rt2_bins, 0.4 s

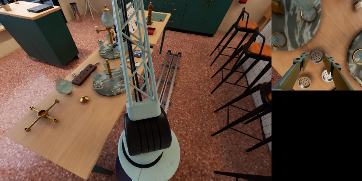R 459 -644 32, 0 0 -100, 70 -72 0, 58. Base. Camera 9 140 727, 24 -58 -78, -93 -38 0

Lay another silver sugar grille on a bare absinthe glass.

0 133 137 164 128 128 128 179 128 128 128
